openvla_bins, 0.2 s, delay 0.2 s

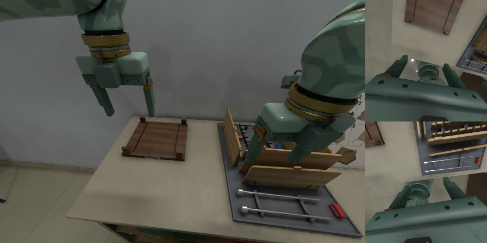R 193 75 271, 0 77 64, 100 0 0, 84. L -124 -26 300, 0 77 64, 100 3 -3, 90. Base. Head 0 39. Camera 1260, 0 -78 -63

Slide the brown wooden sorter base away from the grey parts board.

165 116 137 139 134 132 75 138 142 153 142 171 156 90 128 128 128 128 128
